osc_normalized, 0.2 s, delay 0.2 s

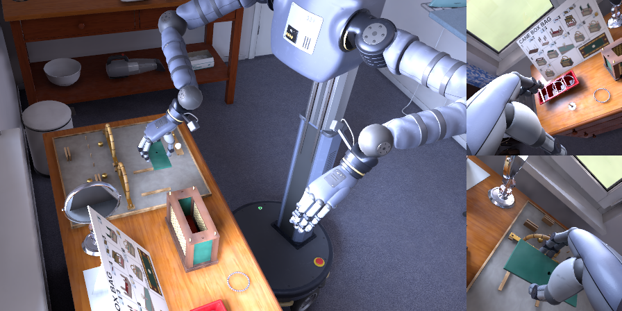R 529 -142 158, -1 0 -100, 94 -34 -1, 52, tips 15 13 124, 24 80 125, 6 80 125, -10 43 56, -22 42 51. L 461 420 362, 0 0 -100, -99 17 0, 96, tips 15 12 123, 21 -106 124, 4 -106 125, -13 -107 122, -28 -104 102. Base. Camera 1156 828 1202, -53 -53 -67, -76 64 9

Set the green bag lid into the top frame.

[0.052, 0.285, 0.032, 0.000, 0.004, 0.013, 0.23, 0.000, 0.000, 0.000, 0.000, 0.000, 0.000, 0.000, 0.000, 0.000, 0.000, 0.000, 0.000, 0.000, 0.000, 0.000, 0.000, 0.000, 0.000, 0.000, 0.000, 0.000, -1.00, 0.000, 0.000, 0.000, 0.000, 0.000, 0.000, 0.000, 0.000, 0.000, 0.000, 0.000, 0.000, 0.000, 0.000, 0.000, 0.000, 0.000, 0.000]
